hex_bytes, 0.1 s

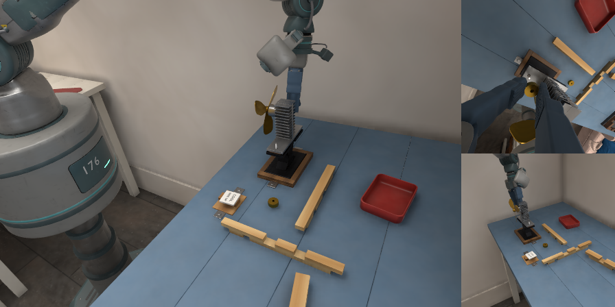R 117 373 710, -13 97 -21, -24 -23 -94, 22. Base. Camera 1340, -7 58 81, 99 12 0

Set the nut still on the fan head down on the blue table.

7EB794816800800800E63800800800
